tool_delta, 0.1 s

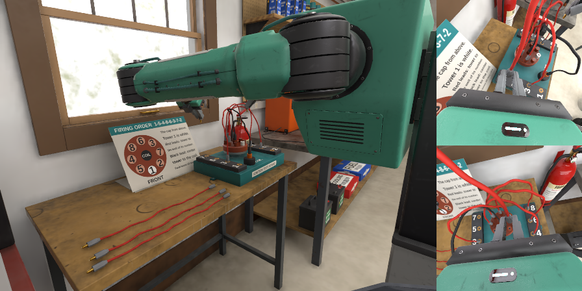R 152 121 1234, -51 72 47, 67 -1 74, 14. L -92 151 1111, 33 71 62, 89 -1 -46, 14. Base. Camera 446, -1 26 97, 100 3 0

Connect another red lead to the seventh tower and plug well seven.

R479500537500501500486 L475494551501501500486 B500500500
